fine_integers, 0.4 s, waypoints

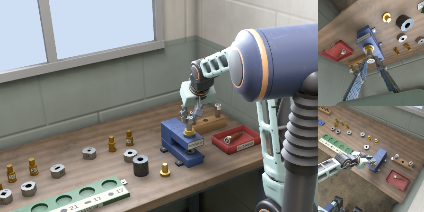R 575 -185 187, 53 -24 -81, 39 92 -2, 27. Base. Camera -434 692 862, 73 -54 -43, -61 -79 -4
57517,-18514,18729,4983,24805,-1806,2682,0,0,0

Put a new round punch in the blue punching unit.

57571,-18536,17725,4979,24791,-1808,929,-12,2,0
